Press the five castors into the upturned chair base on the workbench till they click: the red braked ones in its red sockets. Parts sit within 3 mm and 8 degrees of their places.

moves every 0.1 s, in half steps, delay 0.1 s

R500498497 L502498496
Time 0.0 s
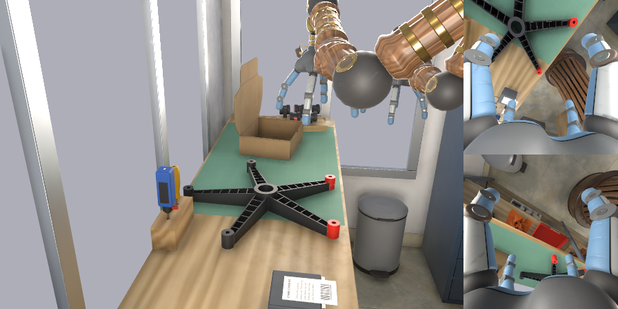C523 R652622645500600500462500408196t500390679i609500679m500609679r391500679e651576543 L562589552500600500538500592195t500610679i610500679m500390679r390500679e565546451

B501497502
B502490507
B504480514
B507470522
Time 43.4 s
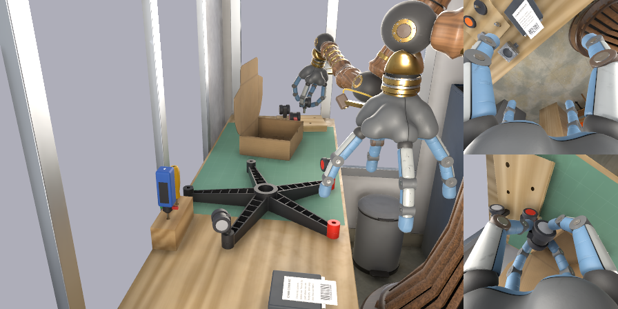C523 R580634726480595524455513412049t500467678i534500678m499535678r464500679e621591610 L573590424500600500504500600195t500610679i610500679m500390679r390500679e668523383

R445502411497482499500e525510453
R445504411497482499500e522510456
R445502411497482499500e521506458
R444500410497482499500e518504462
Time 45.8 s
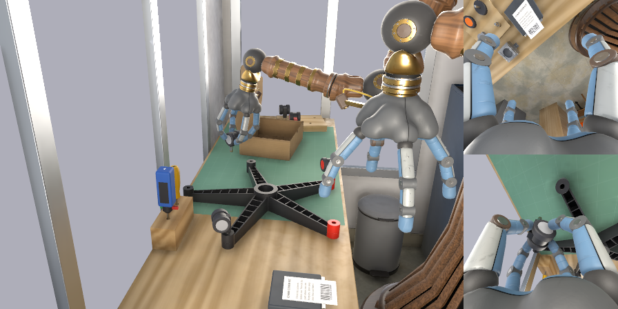C523 R498634611475597502531510405049t500467678i534500678m499535678r464500679e611576570 L573590424500600500504500600195t500610679i610500679m500390679r390500679e668523383

R436496421498484501500t499523488i467500482m500466481r537498479e454458489
R436496421498484501500e452456492
R436496421499484503500e449452495
R435496419498482501500e445444501
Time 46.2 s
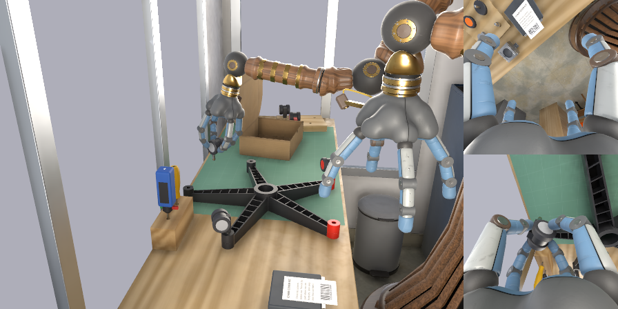C523 R483634593475597498542509410049t500467678i534501678m499535678r464500679e601567569 L573590424500600500504500600195t500610679i610500679m500390679r390500679e669523383

R437498421498484501500
R443502431499488503500
R454508442499490503500
R472522463
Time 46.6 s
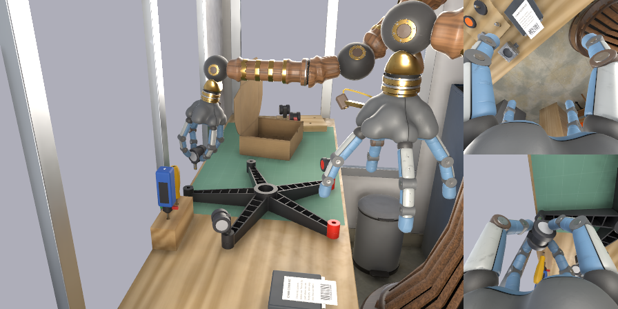C523 R470635576476597496552509415049t500467678i534501678m499535678r464500679e589555571 L572590424500600500504500600195t500610679i610500679m500390679r390500679e669523383

R488536483
R499536496
R504526501
R505516502
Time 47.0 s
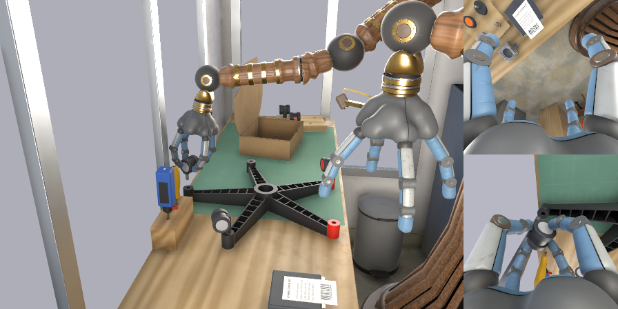C523 R466642572476597495553509416049t500467678i534501678m499535678r464500679e586553575 L573590424500600500504500600195t500610679i610500679m500390679r390500679e669523383

R505508502
hold
hold
hold
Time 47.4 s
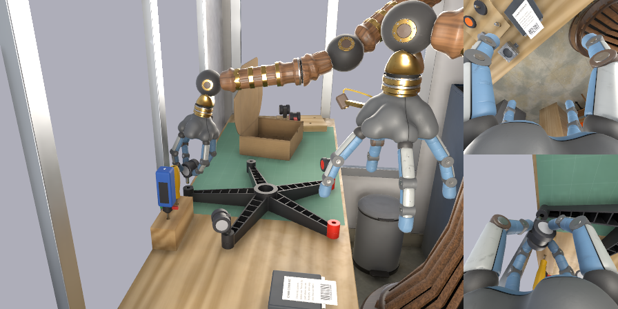C523 R466644572475597495553509415049t500467678i534501678m499535678r464500679e586554576 L573590424500600500504500600195t500610679i610500679m500390679r390500679e669523383

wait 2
R505496502
R505494502
hold
Rt499523488i467498482m502466480r537500479
Rt499523488
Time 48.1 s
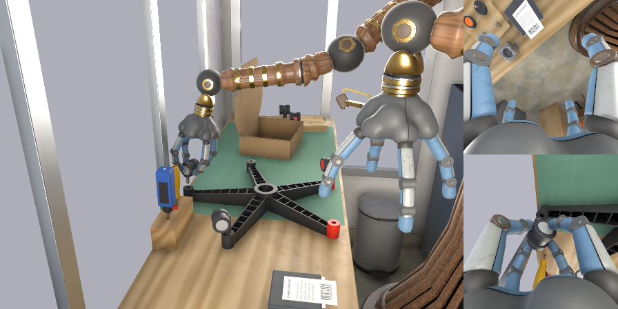C523 R466644572475597495553509415049t500467678i534501678m499535678r464500679e587554575 L573590424500600500504500600195t500610679i610500679m500390679r390500679e669523383

R503498503t499523488m501466481
R503506501t499523488i467499482
R504514501498500501500t499523488
R504518501t499523488
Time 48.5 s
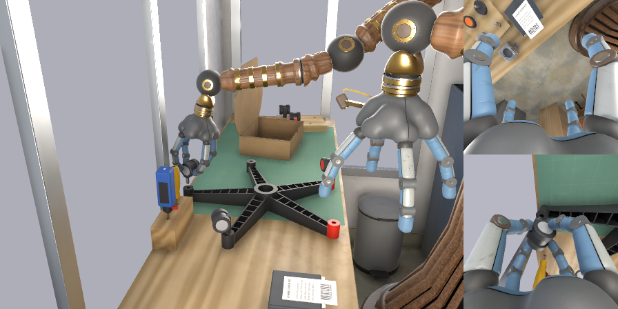C523 R466645572475597495553509415049t500467678i534500678m500535678r464500678e586554576 L573590424500600500504500600195t500610679i610500679m500390679r390500679e669523383

R505520502t499523488
R503518503t499523488r537499479
R505516502t499523488
R504514501t499523488
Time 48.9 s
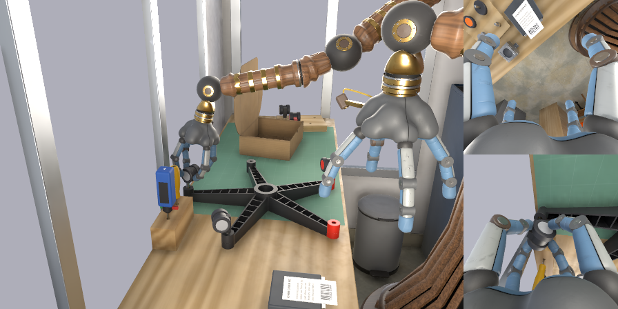C523 R467650572475597494553508415049t500467678i534500678m500535678r464500678e585554579 L573590424500600500504500600195t500610679i610500679m500390679r390500679e669523383

R503512501t499523488
Rt499523488i468500483
Rt499523488
Rt499523488
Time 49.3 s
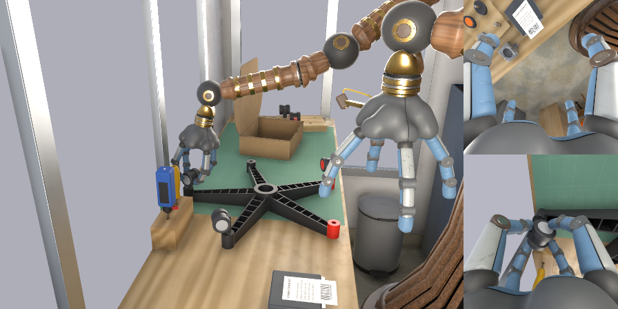C523 R466652572476597494553508415049t500467678i534500678m500535678r464500678e584553580 L573590424500600500504500600195t500610679i610500679m500390679r390500679e669523383

Rt499523488
R503500501t499523488
R503510501t499523488
R499522503t499523488
R497530503t499523488
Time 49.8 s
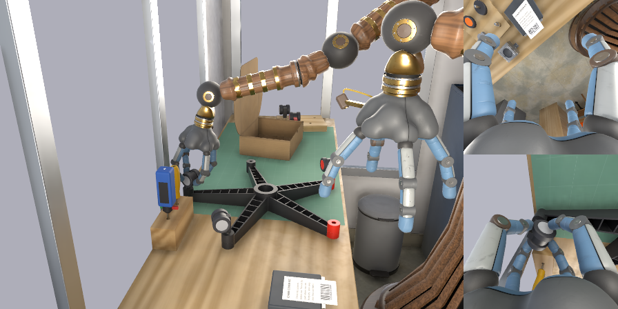C523 R466653572475597494553509415048t500467678i534500678m500535678r464500678e582551583 L573589424500600500504500600195t500610679i610500679m500390679r390500679e669522383

R502536506i465500480m500467482r536500480e441436583
R509536507e456456567
R512532509e487494528
R512526504e523540470
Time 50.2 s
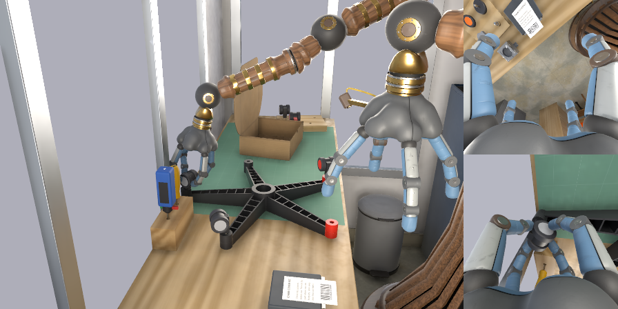C523 R465654572475597495553509416048t500468677i534501677m499536677r464501678e574541593 L574589424500600500504500600195t500610679i610500679m500390679r390500679e668523383

R515516505e545562441
R517510505e538548452
R517502505e522528473
R517494505
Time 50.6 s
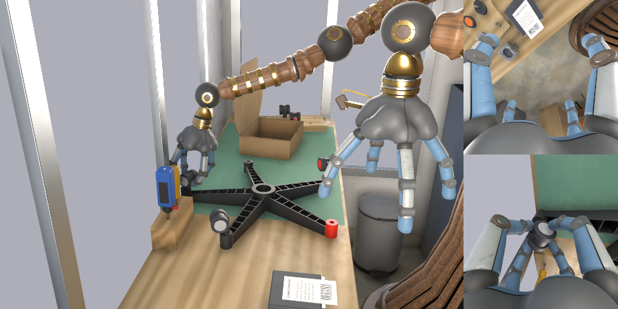C523 R465653572475597494553509416048t500468677i533501678m499536677r464501678e581550582 L572590424500600500504500600195t500610679i610500679m500390679r390500679e668523383

R517490505
R514488503
hold
hold
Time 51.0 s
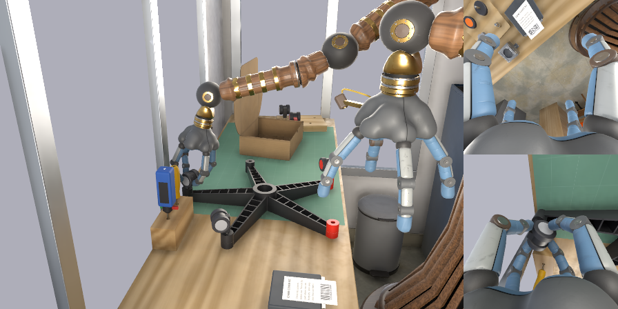C523 R466653572475597494553508416049t500468677i534501678m499536677r464501678e584553580 L572589424500600500504500600195t500610679i610500679m500390679r390500679e669522383

hold
hold
hold
R505496502t500513494i480499491m500481492r521500491
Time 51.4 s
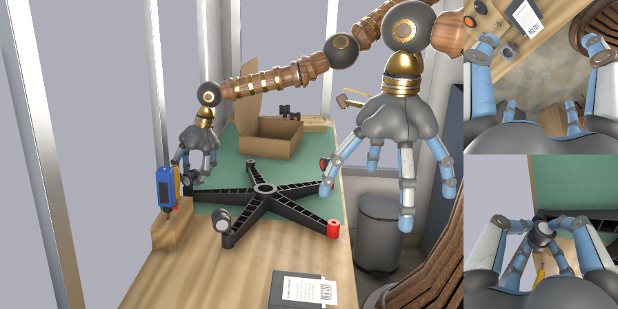C523 R466653572475597494553508415049t500468677i534501678m499536677r464501678e584553580 L572590424500600500504500600195t500610679i610500679m500390679r390500679e669522383

R505498502t500501499i498500499m500498499r502500499
R505496502t500499500i501500500m500501500r499500500
R505494502t500499500i501500500m500501500r499500500
R505472502t500499500i501500500m500501500r499500500
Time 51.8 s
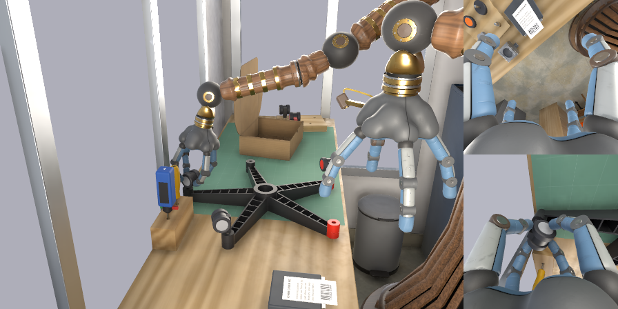C523 R466653572475597494553508415053t500465678i536501678m499538678r461501679e584553580 L573589424500600500504500600195t500610679i610500679m500390679r390500679e669522383

R508448505t500498499i502500499m500502499r499500499
R525442523500502500500t500490500i509500500m500508500r492499500
R542452540499504498500t500490501i510499500r493499500
R554464555499506498500t500492501i508499501e542536474
